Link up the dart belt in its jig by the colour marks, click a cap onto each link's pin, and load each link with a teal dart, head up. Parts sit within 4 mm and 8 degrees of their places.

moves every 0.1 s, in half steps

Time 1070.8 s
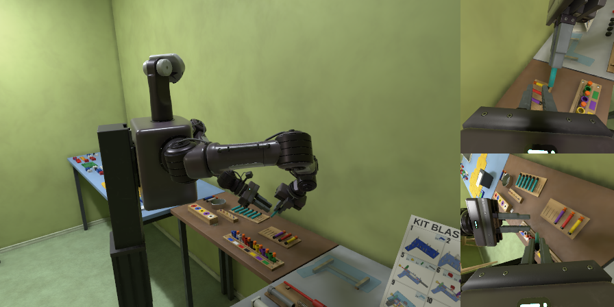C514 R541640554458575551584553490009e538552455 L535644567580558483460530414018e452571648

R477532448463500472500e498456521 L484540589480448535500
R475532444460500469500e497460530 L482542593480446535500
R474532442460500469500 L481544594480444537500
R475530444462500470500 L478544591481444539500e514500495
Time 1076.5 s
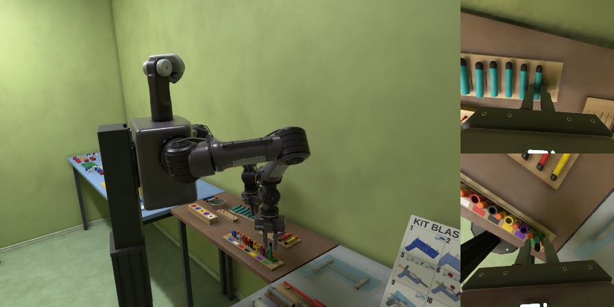C514 R531668531500600499597499475025e540554474 L523680624508599506568499427012e456577645

L499500499500500500497
hold
hold
R499496499 L500498497
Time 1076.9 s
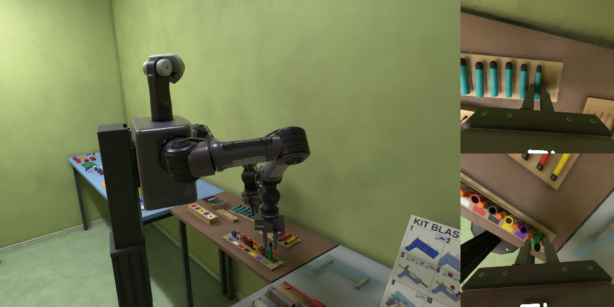C514 R531668531500600499597499475025e540553474 L523680624508599506568499427010e456577645

R499482499 L500484497
R500464503501500501500 L499466496500504497500
R505452528512500510500 L502452490506518489500
R509448560523500519500 L506446483514534479500
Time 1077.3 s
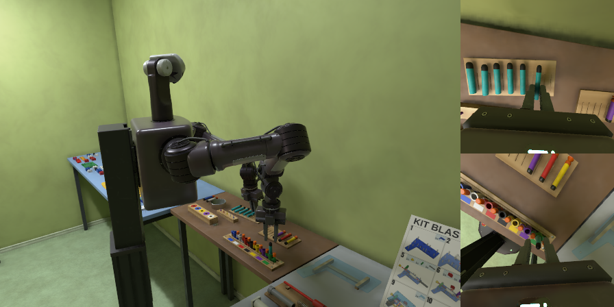C514 R532662534497600503597504475025e539550471 L523674623512599507564498423010e453574646

R515452590534500528500 L511448471517546471500
R518458611542500534500e503524492 L516452461520554465500
R521458620547500536500e502532509 L517462454521558464500
R521458620547500536500e505546517 L515470448521560464500
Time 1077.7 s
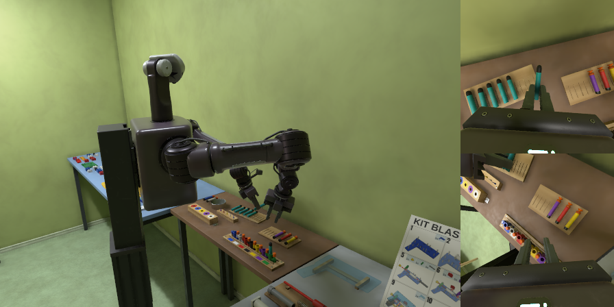C514 R536650561470589535591538482025e540554469 L527664614543589511523501403010e443571650

R518458611545500534500e505548526 L515474443523560463500
R516462597540500531500e501550534 L515474440521560461500
R511472571529502522500e497540530 L514474435520560463500
R507482546519502515500 L512474437521560464500
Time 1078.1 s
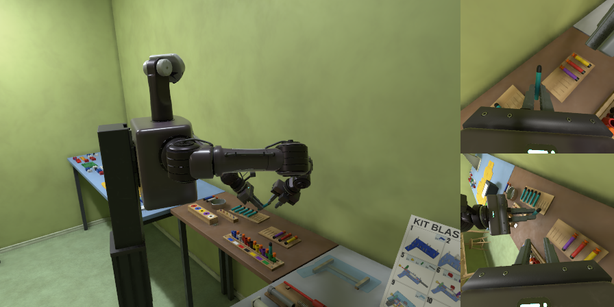C514 R539644580454570555581559494025e540564475 L530658601568573499480517403010e434571651

R503490521 L511474438520556465500
R500498503504500502500 L511478447517550468500
L506484459514536476500e507504499
L504488472509524483500
